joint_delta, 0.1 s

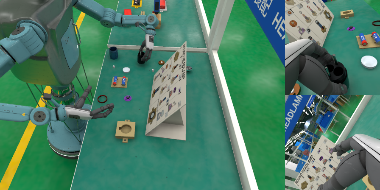R joints -67 48 49 129 11 17 155, 362 -390 262, 59 80 11, 80 -55 -24, 96, tips 15 -12 123, 21 106 124, 4 106 125. L joints 51 16 -24 62 73 -93 -39, 505 126 62, -44 -19 -88, -40 92 0, 43, tips 15 -13 124, 21 -70 125, 4 -71 125. Torso joints 304. Base. Camera 543 -945 904, -2 67 -75, 100 4 1

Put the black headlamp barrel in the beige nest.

L438503516640461554657485t502471494i499519495m500511497 B500500500
